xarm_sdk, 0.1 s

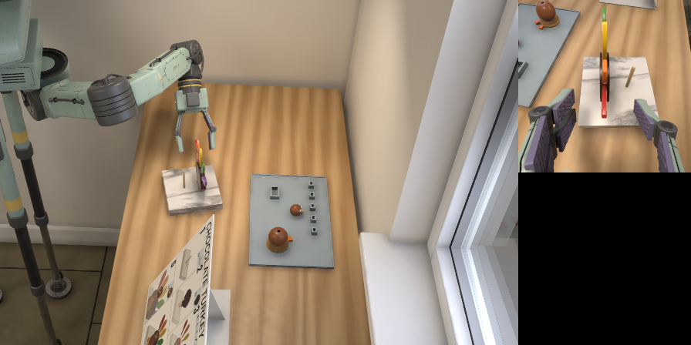R 604 -146 102, 3 -72 -69, -100 -4 0, 70. Base. Camera 467 -1567 1377, 16 70 -69, 98 -17 5
arm.set_servo_cartesian([603.9, -146.1, 102.0, 179.8, -46.0, -87.5])
arm.set_gripper_position(497)
base.move(0.0, 0.0, 0.0)

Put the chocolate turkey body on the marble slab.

arm.set_servo_cartesian([603.9, -143.2, 107.3, 179.3, -40.0, -87.2])
